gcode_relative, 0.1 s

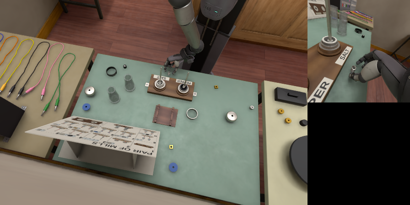R 393 -58 24, 49 9 -87, 18 -98 0, 19, tips 12 18 105, 13 62 105, 6 37 62, -8 33 55. Base. Camera 943 168 897, -35 -21 -91, -54 84 2

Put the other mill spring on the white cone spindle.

G91 G1 X0.4 Y0.3 Z-0.3
